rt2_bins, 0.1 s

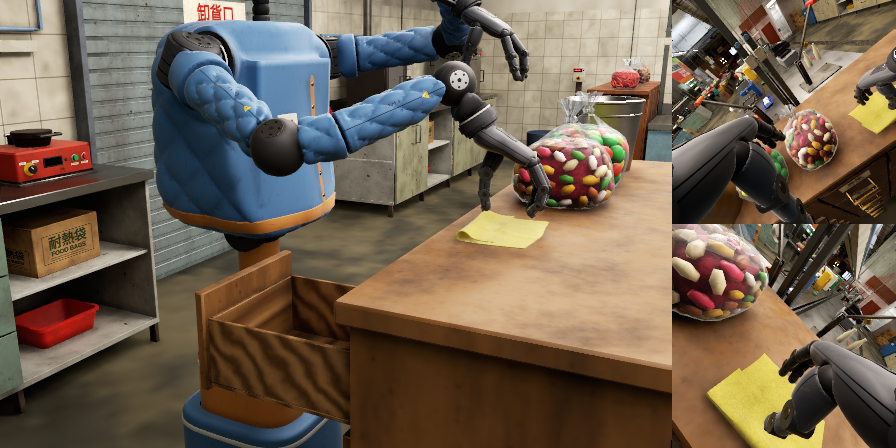R 638 -166 1071, -4 -1 -100, 97 25 -4, 56, tips 17 10 124, 27 82 125, 6 83 124, -16 83 121. L 514 107 1273, 0 0 -100, -100 0 0, 96, tips 17 13 122, 29 -106 123, 6 -107 125, -18 -107 121. Camera 919 -1270 1328, -47 85 -25, 88 48 -1

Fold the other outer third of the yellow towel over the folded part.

0 126 125 128 128 128 156 109 128 128 128 128 128 128 128 128 128 128 128 128 128 128 128 128 128 128 0 128 128 128 128 128 128 128 128 128 128 128 128
